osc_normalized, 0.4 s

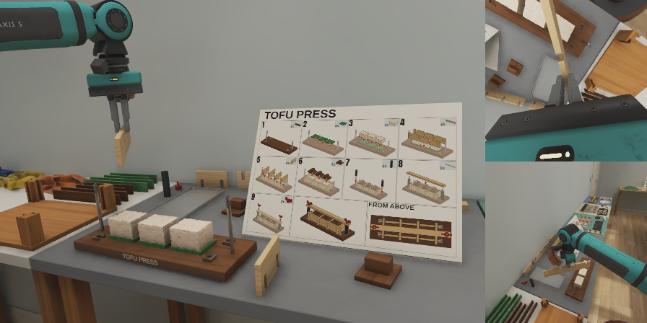R 581 -37 1104, 1 2 -100, -80 60 0, 9. Base. Camera 126 -773 1185, 75 63 -22, 63 -77 -7

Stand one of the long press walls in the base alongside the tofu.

[-0.011, -0.461, -0.230, 0.015, -0.002, 0.740, 1.00, 0.000, 0.000, 0.000]
